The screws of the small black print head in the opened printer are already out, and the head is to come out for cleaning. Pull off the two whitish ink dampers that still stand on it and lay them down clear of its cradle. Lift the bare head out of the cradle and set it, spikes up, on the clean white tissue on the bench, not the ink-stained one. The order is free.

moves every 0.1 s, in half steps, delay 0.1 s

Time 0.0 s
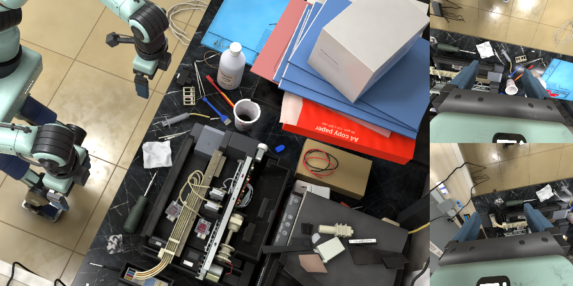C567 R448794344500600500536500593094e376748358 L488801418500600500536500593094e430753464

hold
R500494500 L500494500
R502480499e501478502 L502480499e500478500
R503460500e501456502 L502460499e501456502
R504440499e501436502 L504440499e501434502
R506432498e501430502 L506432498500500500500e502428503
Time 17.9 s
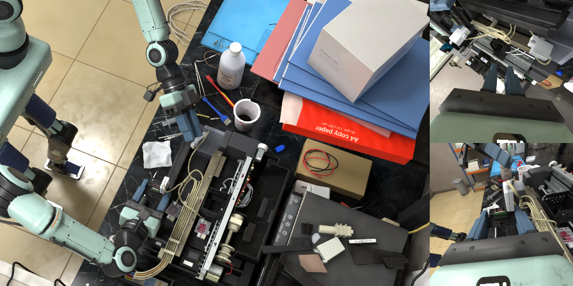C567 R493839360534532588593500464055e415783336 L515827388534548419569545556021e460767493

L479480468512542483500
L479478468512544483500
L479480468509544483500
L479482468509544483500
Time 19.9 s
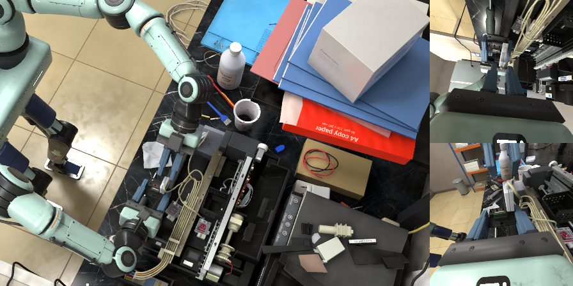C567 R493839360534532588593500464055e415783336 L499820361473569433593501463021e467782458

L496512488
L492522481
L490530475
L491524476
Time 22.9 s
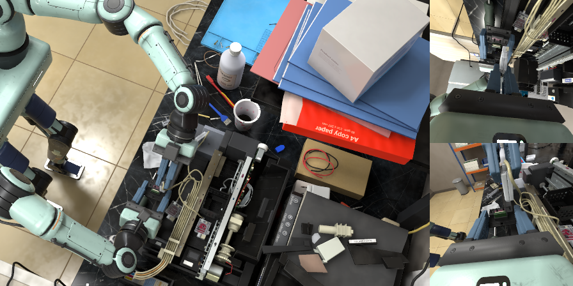C567 R493843360534532588593500464055e416785336 L497823355474569433593500464011e466784454

hold
R488500502500514503500 L508500519498490507500
R478502505498530504500 L518500539494478512500e510504564
R468502508497542505500 L529498556491466517500e511504591
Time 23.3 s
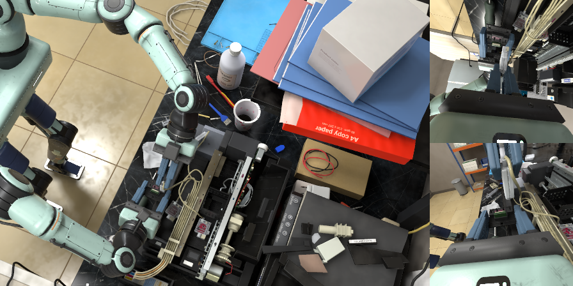C567 R493843360537532587592501460055e415784336 L497823356474569432594502466011e466784454

R468504515495544504500 L532500559489462519500
R477502529494544505500 L532502553491460520500
R488502543495544507500 L533506545491460520500
R499500562495542507500 L534508539491460520500
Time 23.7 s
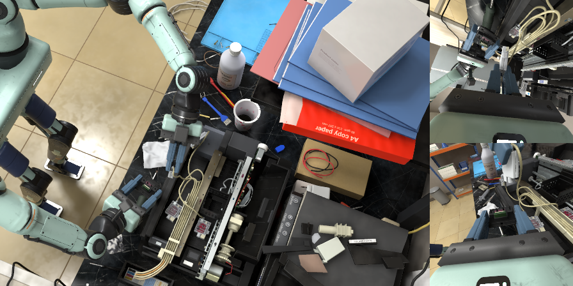C567 R488843364561536571576502435055e404766332 L504823367485561423599513491011e468784473

R506500572495542507500 L536510535491460520500
R509500575495540507500 L532510531489462519500
R510498571497538505500e502478516 L531508526491464517500
R509500569497536505500e523474538 L530510525491466517500
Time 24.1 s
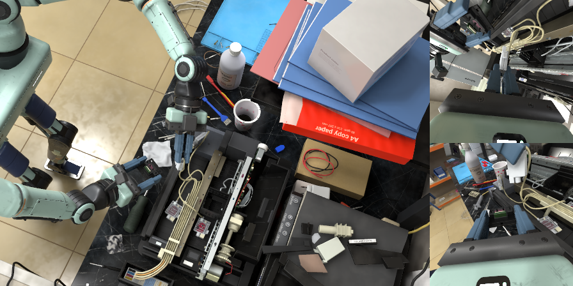C567 R489843377574540553558502418055e401761333 L509824373497555417596525513011e467784482

R510500571497536505500e544462568 L530510525491466517500
R512504570495538507500e557460588 L530510528491464517500
R515514567494542505500 L531510529491462517500
R516532559494540505500 L532512531491460520500
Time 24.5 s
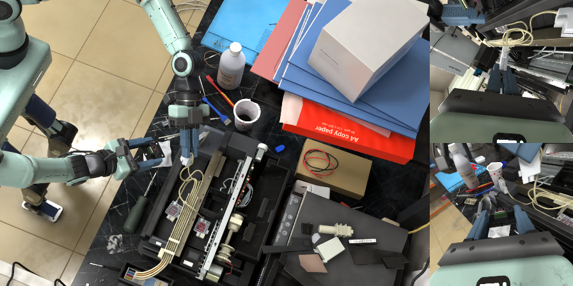C567 R491843389583543536539502408055e410755346 L515826377509551415588536531011e466782487

R514558540495532504500e571524579 L532514528491460520500
R511574520497522502500e566538573 L532514531491460520500
R509574505498512501500e553546550 L532512531489460519500
R507558499 L532512531489460519500
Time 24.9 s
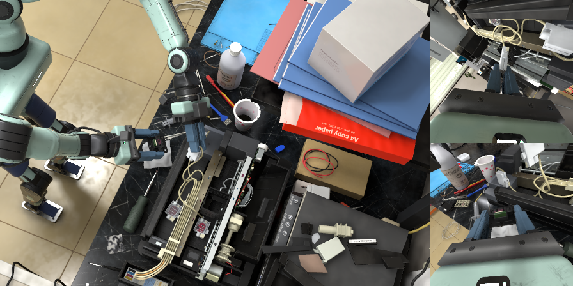C567 R493854395586545522524500403055e421760359 L520828382524548416573548548011e465779490

R506534498 L532512531491460520500
L532512531491458520500
L529514530491458520500
L529514533491458520500
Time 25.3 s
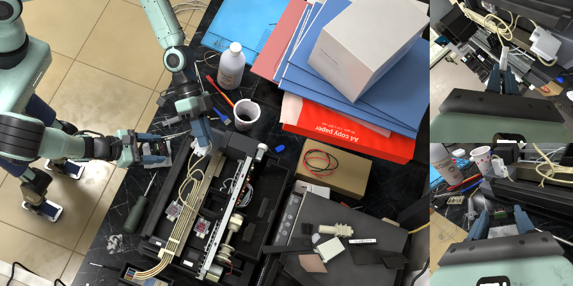C567 R494859394587546521523500403055e424763360 L526831388538547420553559561011e463774491

L529514533491460520500
L529512530491460520500
L529514530489460519500
L525512528491462517500
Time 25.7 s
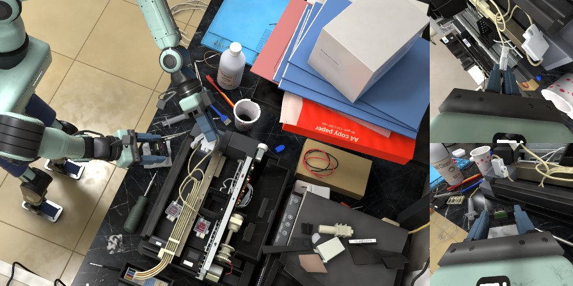C567 R494859394587546521523500403055e424763360 L530833392549548427532567566011e462770489

L516510520494474512500
hold
hold
hold
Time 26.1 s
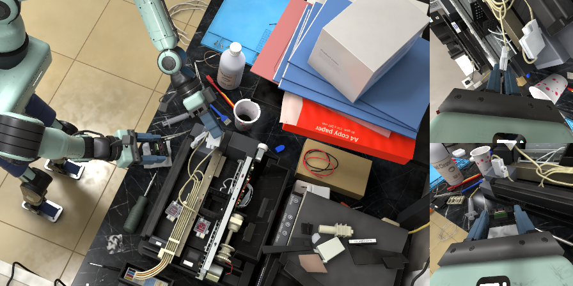C567 R494859394587546521523500403055e424763360 L533834396556549433518571568011e462766485

R500512500 L502516506502504499500
R500526500 L504530512504506499500
R500534500 L505544516504508499500
R500532500 L504542512504508499500
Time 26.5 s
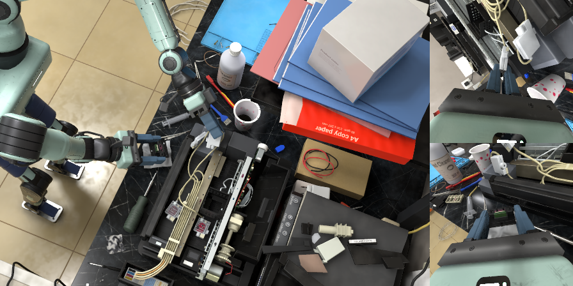C567 R494861394586546521523500403055e424765360 L533837397555550433520570568011e462768486

R500524500 L502536509504506499500
R500520500 L500536510507504499500
R503514500 L502538512
hold
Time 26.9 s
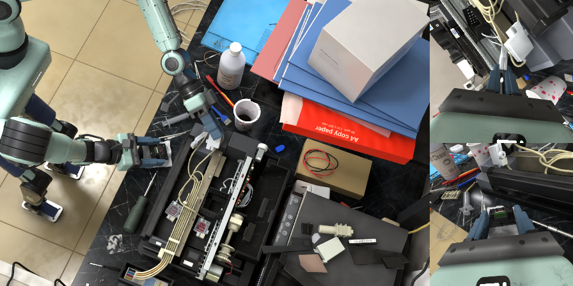C567 R494866394587545521523500403055e427770360 L533840397553548430525570567013e464775489

R503504500 L504532512
R503502500500502500511 L504532512509498505514
hold
hold
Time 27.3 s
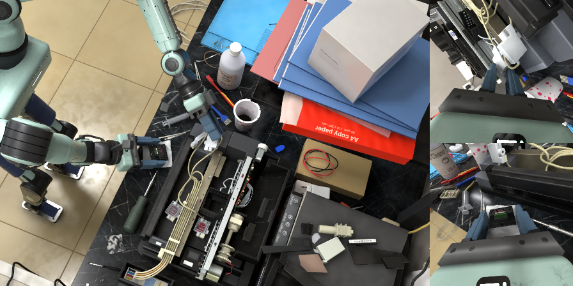C567 R494866394587546521523500403066e427770360 L534844399553550431524569568027e464776490

hold
hold
hold
hold
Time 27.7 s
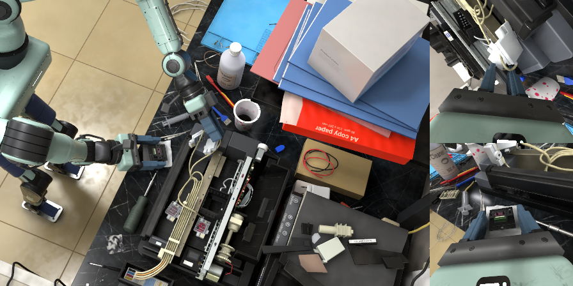C567 R494866394587545520523500403066e427770360 L534844398553551432524568569027e464775488

hold
hold
hold
hold
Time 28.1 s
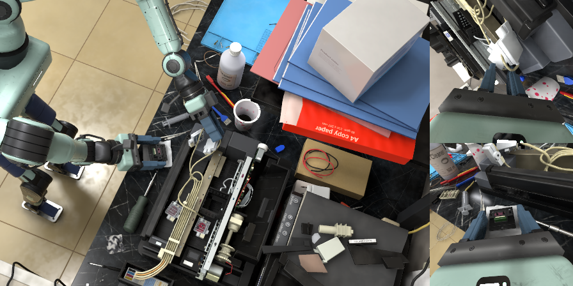C567 R494866394587545520523500403066e427770360 L534844398553551432523568570027e464774488

hold
hold
hold
hold
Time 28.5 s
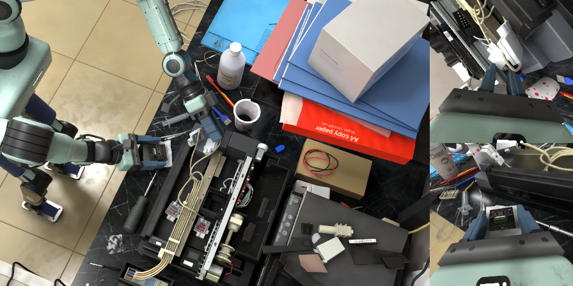C567 R494866394587545520523500403066e427770360 L534844398553551432523568570027e464774488

hold
hold
hold
hold
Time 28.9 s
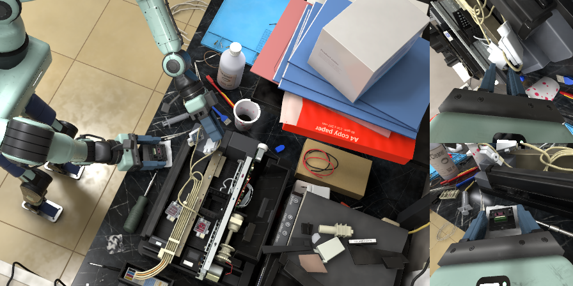C567 R494866394587545520523500403066e427770360 L534844398553551432523568570027e464774488

R496486498 L493486508
R489468496 L488470517
R482450494 L483450524
R476440496500498500528 L480438523500500500540
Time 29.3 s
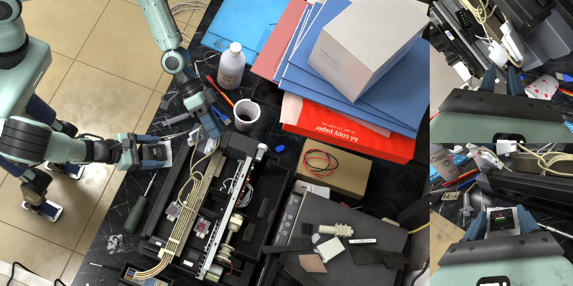C567 R493862394587545520523500403066e425766359 L532840400553551432523568570027e462770490

R469426494 L482420522500500500540
R465414492 L485406520500500500540
R463416491e445416505 L488408517500500500535
R468428492e452428510 L489422512
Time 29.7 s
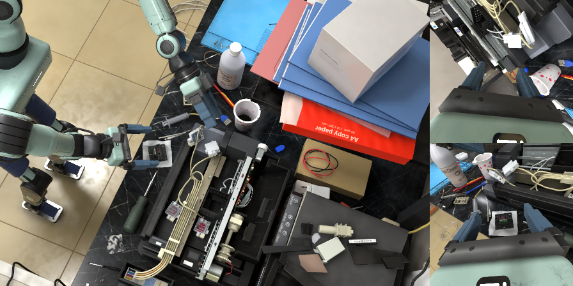C567 R487848393587545521523500403094e417753358 L529825404553551432524568570094e456758493

R479456496e467454511 L493452508
Re484478502
R499496498
hold
